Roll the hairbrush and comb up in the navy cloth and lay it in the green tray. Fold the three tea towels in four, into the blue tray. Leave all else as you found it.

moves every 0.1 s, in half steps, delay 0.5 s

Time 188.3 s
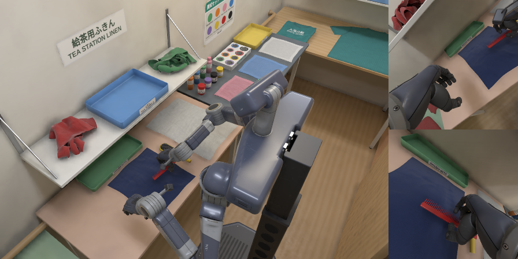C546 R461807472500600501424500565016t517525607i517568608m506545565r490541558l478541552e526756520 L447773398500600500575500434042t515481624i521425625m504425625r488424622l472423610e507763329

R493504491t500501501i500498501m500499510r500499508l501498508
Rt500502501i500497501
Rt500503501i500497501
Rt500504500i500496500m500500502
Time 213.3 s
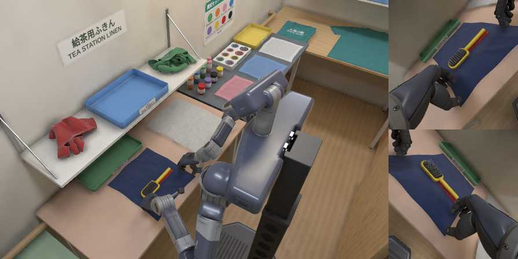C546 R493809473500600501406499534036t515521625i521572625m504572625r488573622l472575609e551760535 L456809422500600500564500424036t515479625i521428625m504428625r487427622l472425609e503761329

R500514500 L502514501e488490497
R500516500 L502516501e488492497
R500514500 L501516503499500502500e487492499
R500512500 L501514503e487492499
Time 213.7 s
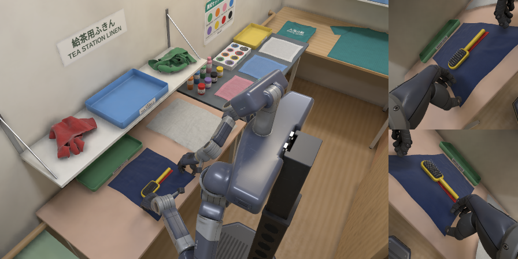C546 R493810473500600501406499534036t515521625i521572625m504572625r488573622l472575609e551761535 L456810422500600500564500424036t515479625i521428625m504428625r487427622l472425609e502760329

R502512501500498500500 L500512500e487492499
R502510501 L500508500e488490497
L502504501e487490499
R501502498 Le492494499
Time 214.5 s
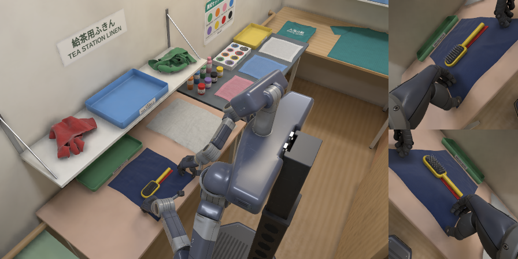C546 R492815473500600500406500533036t515521625i521572625m504572625r488573622l472575609e553761535 L456815422500600500564500424036t515479625i521428625m504428625r487427622l472425609e497756328

hold
hold
R502498501
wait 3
R502500501 L503502499
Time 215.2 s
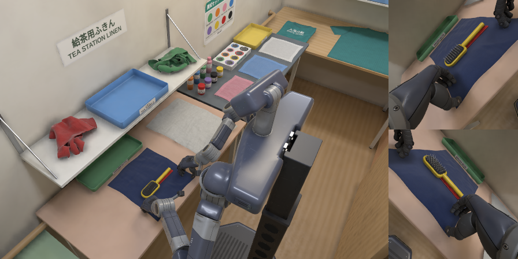C546 R492815473500600500406500533036t515521625i521572625m504572625r488573622l472575609e553761535 L456815422500600500564500424036t515479625i521428625m504428625r487427622l472425609e497756328

R502504501
R502506501 L503504499
R502506501
Li500499500
hold
Rt500501500
Lt500500499
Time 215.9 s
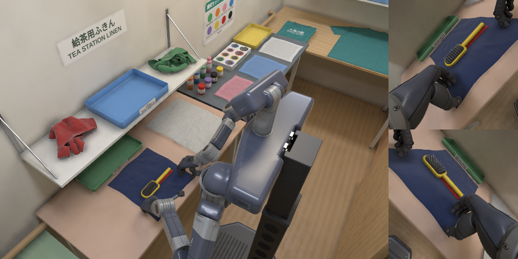C546 R492816473500600500406500533036t515521624i521572625m504572625r488573622l472575609e553761535 L456816422499600500564500423036t515479625i521428625m504428625r487427622l472425609e497756328

hold
R504504502
L502504501
R502504501 Lr500503499l500502500
Lt500496500i500502500m500501500r500506499l500505500
Rm499501500 Lt501492499i500504499m500502499r500505500l500505500
Lr500503500
Lt500496500i500503500m500501500r500502500l500502500
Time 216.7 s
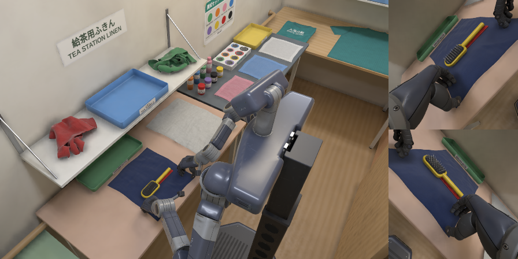C546 R492816473500600500406500533036t515521624i521572625m504572625r488573622l472575609e553761535 L456816422499600500564501423036t515479624i521428625m504428625r487427622l472425609e497756328

Lt500501501i500501501m500501501r500502500l500502500
Lt500503501r500502500l500502500
Ri500501500 L502506496m500501500r500502500l500503500
R502506501m501500500 Lt500501500i500501500m500502500r500503500
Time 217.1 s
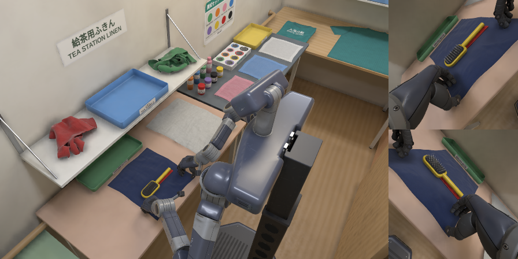C546 R492816473500600500406500533036t515521624i521572625m504573625r488573622l472575609e553761535 L456816423499600500564501424027t516473623i521431624m504430624r487432622l472430609e497756328

L503504497m500501500r500502500
Lt500501500
R502504501 L501506498
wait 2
Rt501501500i500499500m500500501
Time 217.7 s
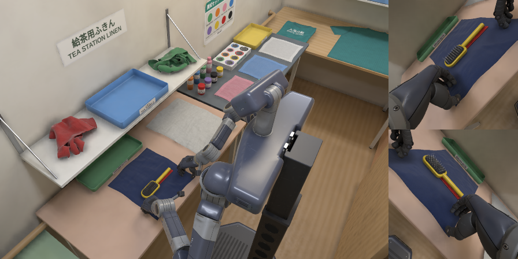C546 R492816473500600500406500533036t515521624i521572625m504573625r488573622l472575609e553762535 L456816423499600501564501423027t516474624i521432625m504431625r487436621l472434609e497756328

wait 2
Rt500505500i500495500m500495500r500495500l500496500 Lt500495500i500502500m500501500
Lt501487497i500507498m500504499
Rt500505500i500495500m500495500r500495500l500495500 Lt502478493i500512497m500506498l500501500
Rt500504500i500495500m500495500r500495500l500495500 Lt502479493i500512497m500507499r500502500l500502500
Rt500504500i500495500m500495500r500495500l500495500 Li500509498m500505499l500503500
R504506502t500505500i500495500m499495500r500495500l500494500 Li499508498m500504499r500503500l500503500
Rt500505500i500495500m499495500r500495500l500494500 Lt501493498i499508498m500504500r500504500l500504500
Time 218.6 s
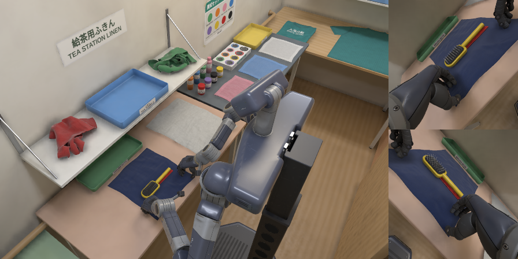C546 R492816473500600500406500533029t515524624i521568625m504569625r488570622l472572609e553762535 L456816423499600500564501423021t516469623i521434625m504433625r487437621l472434609e497756328

Rt500505500i500495500m500495500r500495500l500494500 L501504498i499509498m500504500
R502504501t500505500i500495500m500495500r500495500l501494500 Lt501491497i500510497r500503500l500503500
Rt500505500i500494500m500495500r500495500l501494500 L502506496t501490496i500511497m500505499r500503500l500503500
Rt500505500i500494500m500495500r500495500l500494500 L502506496t501489496
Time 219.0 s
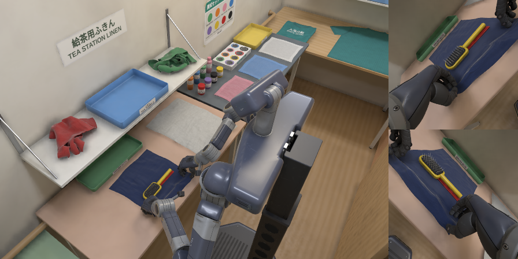C546 R492816473500600500406500533021t515527624i521563625m504564625r488564622l472567609e553762535 L456816423499600500564501423000t516454619i521441623m504440623r487438621l472437609e497756328

R502506501t500505500i500493500m500494500r500495500l500494500 Lm501505498r500502500
Rt500505500i500493499m500494500r500495500l500494500 Lt501488495i499512496m501505498r500502500l501502500
Rt500506500i500494499m500494500r500495500l500495500 Lm501506498
Rt500506500m500495500r500495500 L501504498m500506498
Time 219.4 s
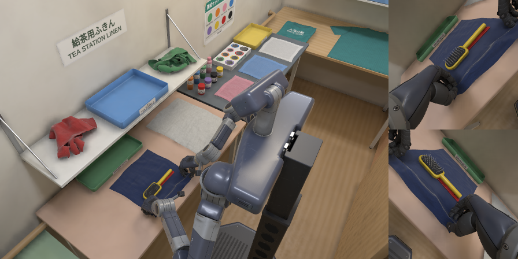C546 R492816473500600500406500533010t515533625i521557626m504558626r488558622l472559610e553762535 L456816423499600500564501423000t516455620i521442624m504441624r487443622l472441609e497756328

R504504502t501507498i499494498m500497499r500496500 Lt501487495r500501500
R504506502t502518494i498488496m501494497 Li499513496l500501500
Rt503527488i498483493m501492495 Lm500506497r500501500
Rt503529487i498482492m501491495 Lt501486494i499514495r500501500l500501500
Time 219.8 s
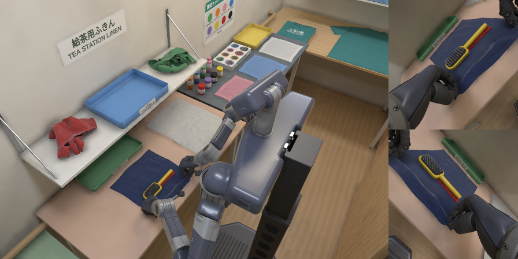C546 R492816473500600500406500533000t515537625i522551626m504551626r488552622l472551610e553762535 L456816423499600501564501423000t517455620i521442625m504442625r487445622l472443609e497756328

R502504501t504529487 Lm501507498r500501500l500501500
Lm501506498r500501500
L502504496l500501500
R502506501 Lt501485493i500515495m500506497r500501500
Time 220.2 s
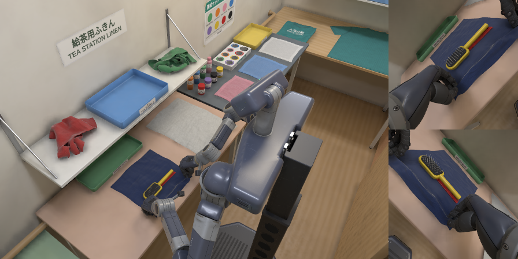C546 R492816473500600500406500533000t515538625i521551626m504549626r488547622l472549610e553762535 L456816423499600500564501423000t517455621i521442625m504443625r487446622l473445609e497756328

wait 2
Lt501484493m501505498r500501500l500501500
hold
R504504502 Lm500504499
R502500501499502497500 L501500498499500497500
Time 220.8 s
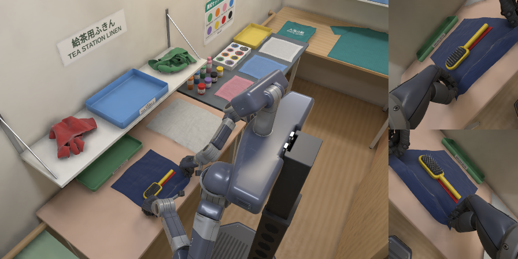C546 R492816473500600500406500533000t514539625i519551626m504549626r488547622l472549610e553762535 L456816423499600500564501423000t517455621i522443626m504445624r487448622l473446609e497756328

R501494503498502495500 L501494498497500497500i497515494r500501500l500501500
R500486504496500494500 L498486499495498496500t500483492m501504498
R500480504496500494500 L496480500494498493500i498516494
R498478506496500494500 L493478501494500493500
R497480507494500493500 L493480501494500493500
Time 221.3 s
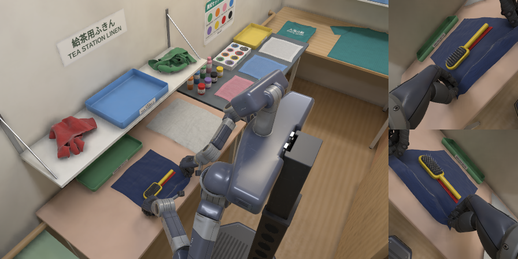C546 R492816473500600500406500533000t515539625i520551626m504549626r488547622l472549610e553762535 L456815423500600500564500423000t518455621i523443626m504447624r487449622l472447609e496756328

R494480508493500491500 L492482503493500491500
R494482508493500491500 L490482504491500490500
R492484510494500489500 L489482506493500491500
R490484513494500489500 L486484507493500491500
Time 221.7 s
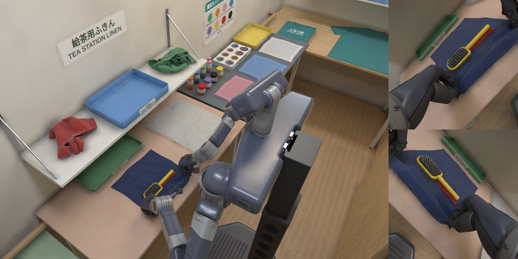C546 R491812474505600496406506534000t515539625i520551626m504549626r488547622l472549610e553760536 L455812423505600496565494424000t517455621i522442626m505448624r487450622l472448609e491754329

R488486513495500491500 L485486509493500491500
R488488513495500491500 L485488509492500492500
R488490513495500491500e493486506 L485490509494500493500
R491492511496500494500e493488506 L488490508496500494500
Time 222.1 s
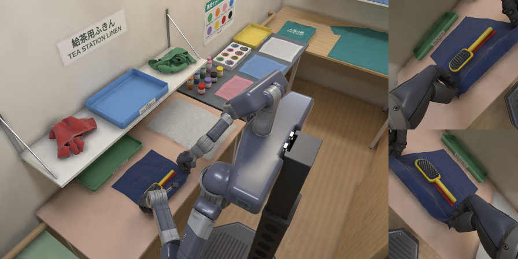C546 R490809475512599491407514533000t515539625i520551626m504549626r488547622l472549610e552758537 L453808424511599492564486424000t517455621i522443626m505448624r487450622l472448609e483751332

R494494508497500497500e497494503 L491494505497500497500
R498496506e499496502 L494496504496500498500
L497498501498500499500
R501500503500500500500
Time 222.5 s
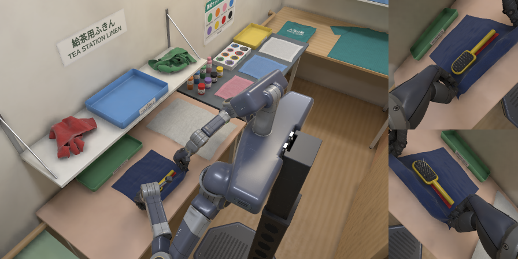C546 R487806477519597487408522532000t515539625i520551626m504549626r488547622l472549610e550756538 L451806426518597487563478425000t517455621i522443626m505448624r487450622l472448609e475748337

hold
hold
R498500504497500497500 L497498501497500497500
R492500508495500491500 L491498505494500493500
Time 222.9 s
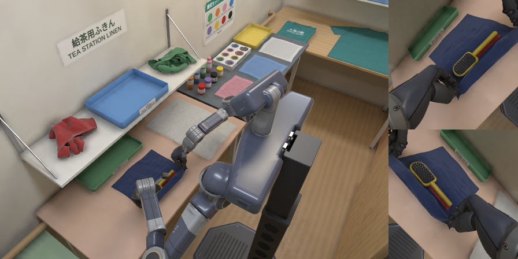C546 R485805478521597485409525532000t515539625i520551626m504549626r488547622l472549610e550755538 L449805427521596484562474426000t517455621i522443626m505448624r487450622l472448609e472747339

R487500512494500489500 L485500509493500491500
R484500513490500487500 L482500512490498487500
R483500515489500485500 L479500513489500485500
R483498515489500485500 L481500514489500485500
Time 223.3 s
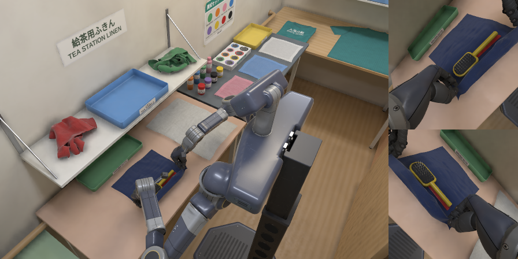C546 R485805478522596484409526532000t515539625i520551626m504549626r488547622l472549610e550755538 L449805427522596484562474426000t517455621i522443626m505448624r487450622l472448609e471747339

R483500515489500485500 L484500513489500485500
R483500515489500485500 L482500512488500487500
R483502515491500485500 L482502512488500487500
R483504515491500485500 L483502515491500485500
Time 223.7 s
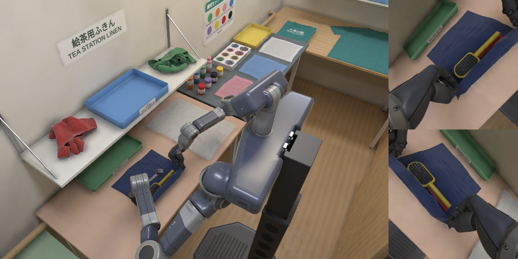C546 R482805480530593478412536530000t515539625i520551626m504549626r488547622l472549610e547754538 L446804429530593478559464428000t517455621i522443626m505448624r487450622l472448609e464745346

R484506513490500487500 L484504513491500485500
R484508513490500487500 L484506513490500487500e477490545
R486510514490500487500 L484508513490500487500
R488510514490500487500 L485510511492500488500
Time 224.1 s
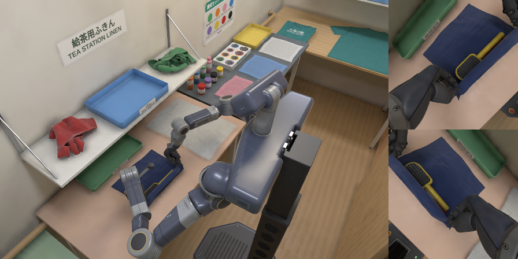C546 R478805484542586470417550526000t515540625i520552626m504549626r488547622l472549610e544753536 L441805432542585469553450432000t517455621i522443626m505448624r487450622l472448609e458743355

R488510513492500488500 L487510510491500490500
R489508511493500491500e480492492 L490510509493500491500
R493506506494500493500 L493506506494500493500
R498504506497500497500 L497504503497500497500
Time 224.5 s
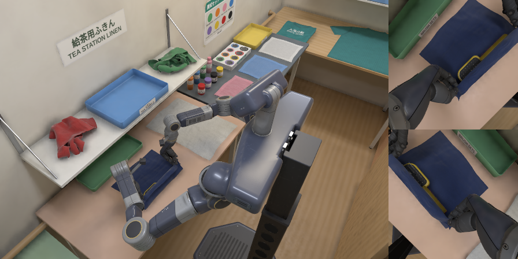C546 R474806486551578463423560522000t515540625i520552626m504549626r488547622l472549610e540753534 L438806435551578463547439436000t517454621i522443626m505448624r487450622l472448609e453742365

R501502503
L502498501500500500500
R503498499500500500500
hold
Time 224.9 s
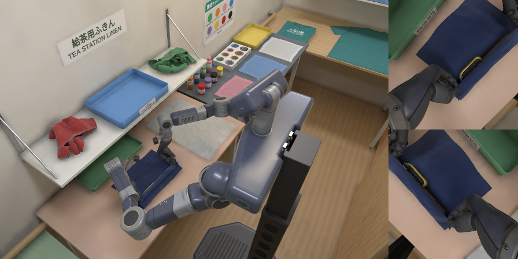C546 R471808488557571459428567518000t515540625i520552626m504549626r488547622l472549610e536752532 L435808437557572459542432440000t517454621i522443626m505448624r487450622l472448609e451742373

R502500501 L501500498
Rt503527488m501492496 Lt501484493
R501500503t502518492i500489495m501498497r499505500l499505500 Lt500492496i498510496m500500499r500496500l499496500
Rt501501498i501503499m500510500r500510500l499511500 L500500500t498507501i499499498m499492501r500492500l499490500
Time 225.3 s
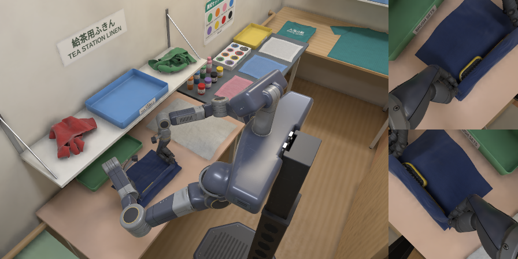C546 R471808488557571459429568518000t515540625i520552626m504549626r488547622l472549610e535752532 L435808438557571459542432440000t517454621i522443626m505448624r487450622l472448609e451742373

R501498503t500489500i501512500m500513500r499521502l500516500 L497500501t498517502i499492499m499487501r500488500l500487500
R500498504t500485500i501515500m500513499r500515500 Lt498520503i500492499m500486502
R498498504t500487501i500511500m500510500 L499498502t499513502m500492501r500491500l500492500
R499500502t500495500i500504499m500505500l501505500 L499498502m500498500l500495500
R499500502 L499500502t500501501i500499501
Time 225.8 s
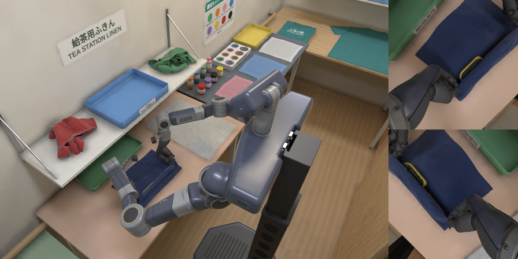C546 R471809489557571459429568518000t515541624i520553626m504550625r487550622l472551610e535752532 L435808438557571459542432440000t517454621i522442626m504447624r487448621l472446609e451742374

L499500502499500497500l501499500
Lt500499500
L502498501500500500500
hold
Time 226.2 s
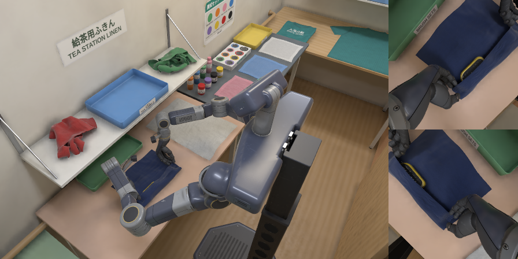C546 R470808490557571459429568518024t515527624i521567626m504566625r487566622l472566610e535751532 L434809438557571459542432440024t515473624i521434625m504433625r487435621l472433609e451742374

hold
hold
R502496501503502503500 L503496499504500506500
R503492499507502509500 L503492499507498509500
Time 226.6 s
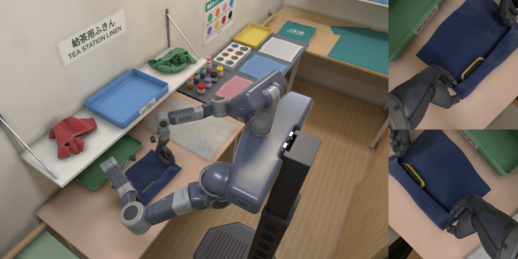C546 R470809490557571459429568518024t515527624i521567625m504566625r487567622l473569610e535751531 L433809438558570459541431441024t515473624i521433626m504433625r487433621l473431609e450742375

R505488498509504515500 L505488498511496515500
R505486498512506518500 L507486499514494519500e511496457
R505486498515506521500 L508486497516494519500
R504486495515506521500 L508486497515496521500
R506488496514506519500 L510488498515496521500
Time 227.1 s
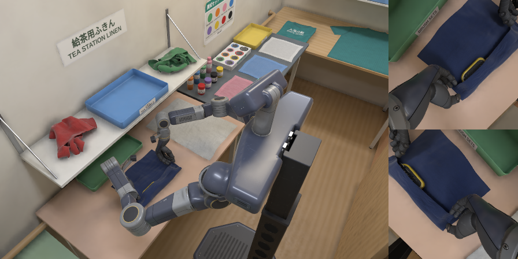C546 R470808490553575460426564521024t515527624i521567625m504566625r487567622l473569610e536751532 L433808438555575462545435439024t515473624i521433626m504433625r487433621l473431609e451742373

R506490496513508521500e516494513 L507488499516494519500
R506490496511510522500e519498512 L509488499517492516500
R507488494509512521500 L512488498519490512500
R511490489506514522500 L514490497519490512500
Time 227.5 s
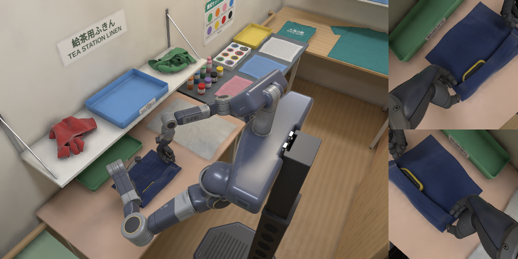C546 R470806489541585466419551529024t515527624i521567625m504566625r487567622l473569610e541751536 L434806438545585472556449434024t515473624i521433626m504433625r487433621l473431609e454742362

R512490487506514522500 L517490496519490512500
R514490486504514521500 L521490496519488512500e537520463
R516490483504512521500 L523492497519488512500e539518464
R517492481507512520500 L526492495519490512500
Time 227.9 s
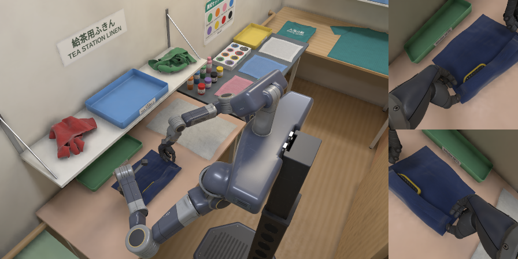C546 R470804489525593471415535540024t515527624i521567625m504566625r487567622l473569610e545752538 L435804438535593486565466432024t515473624i521433626m504433625r487433621l473431609e460745353

R515494480507514520500 L528492496519490512500
R515494480505512519500 L525494497518490509500
R515494480504510517500 L525494497514492508500
R512496486504508512500 L520496498510494506500
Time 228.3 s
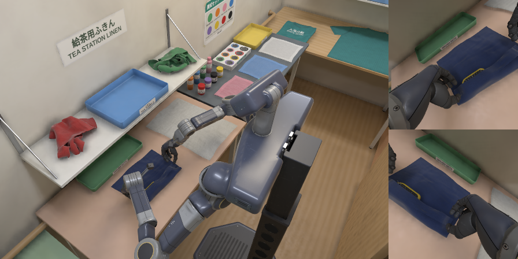C546 R472802485506596473415519549024t515527624i521567625m504566625r487567622l473569610e551756538 L438802438526597503573482434024t515473624i521433626m504433625r487433621l473431609e468749344

R508498490502506510500 L513498499507496505500
R506498496 L506498500
hold
L502500501500500500500
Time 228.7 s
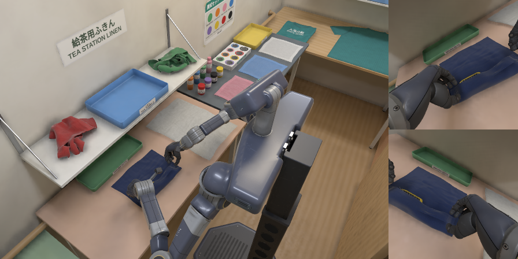C546 R474800481488597478419503558024t515527624i521567625m504566625r487567622l473569610e553760536 L444800438517597518579498439024t515473624i521433626m504433625r487433621l473431609e479756338

hold
R503500499t500495500i500505500m500505500r500505500l500505500
R500500496503500503500t500487500i500513500m500513500r500511500l500513500
R499502493508500508500r500511500
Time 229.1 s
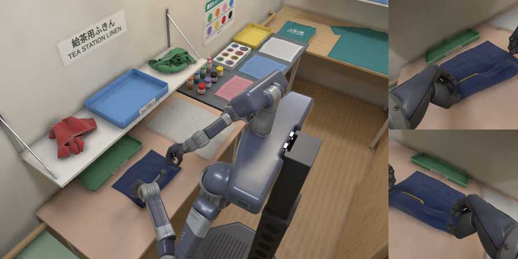C546 R475800480485597479420500560024t515527624i521567625m504566625r487567622l473569610e554762535 L445800438515597520580500440024t515473624i521433626m504433625r487433621l473431609e482758337

R496504490512500513500r500508500e487500495
R495504487515500517500
R493506486517500518500
R493508486517500518500
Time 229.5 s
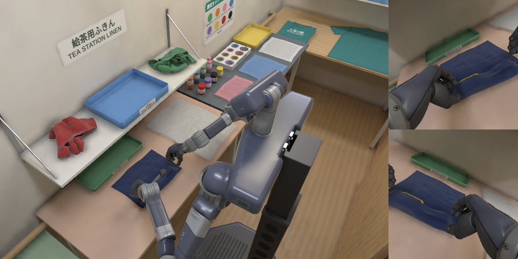C546 R475800480484597480420499560035t515522624i521572625m504572625r487572622l472575610e554762535 L445800438515597520580500440024t515473624i521433626m504433625r487433621l473431609e483758337

R494510489517502518500
R495512491516502519500
R495512491516500519500
R495514491517500518500e484506487
